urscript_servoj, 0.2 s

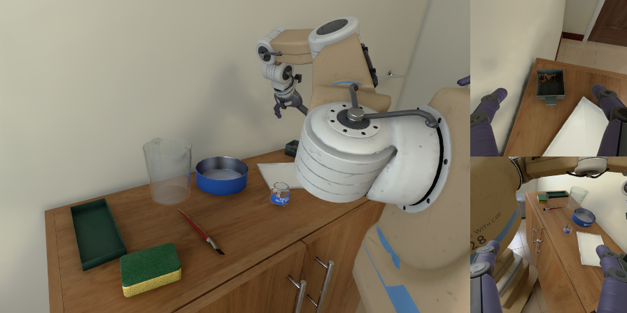R joints 107 40 -57 102 -64 52 164, 318 -68 327, -28 84 -47, 92 37 12, 126, tips 0 -74 146, 0 74 147. L joints 119 -10 115 62 76 -12 -79, 641 283 154, 60 -34 -73, -50 -87 0, 115, tips 0 66 146, 0 -65 147. Torso joints 362. Camera -250 362 383, 90 13 -41, 16 -99 5
servoj([1.8625, 0.7018, -0.9915, 1.7744, -1.1106, 0.9007, 2.8581]) # right
rq_move(0) # right
set_thumb([0.000, -0.074, 0.146]) # right
set_index([0.000, 0.074, 0.147]) # right
servoj([2.0825, -0.1749, 1.9984, 1.0740, 1.3265, -0.2017, -1.3781]) # left
rq_move(23) # left
set_thumb([0.000, 0.066, 0.146]) # left
set_index([0.000, -0.065, 0.147]) # left
set_torso([0.362])

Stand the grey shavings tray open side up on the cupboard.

servoj([1.8634, 0.7014, -0.9917, 1.7738, -1.1111, 0.9005, 2.8582]) # right
servoj([2.1312, -0.1542, 2.0538, 1.0747, 1.3169, -0.1328, -1.3933]) # left
rq_move(22) # left
